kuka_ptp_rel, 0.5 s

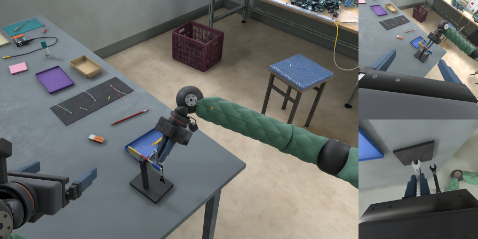R joints 66 9 -51 68 -87 84 -57, 904 163 101, -20 71 -68, -96 -28 -1, 10. L joints 52 31 13 105 72 -110 166, 780 447 382, 59 -61 -53, -70 -71 4, 110. Torso joints 528. Camera 361 462 851, 60 -41 -69, -57 -82 0

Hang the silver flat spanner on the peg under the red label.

R: PTP_REL {A1 0.03, A2 -0.54, A3 -0.26, A4 -0.20, A5 -0.21, A6 -0.37, A7 0.22}
R: GRIP(6.2)
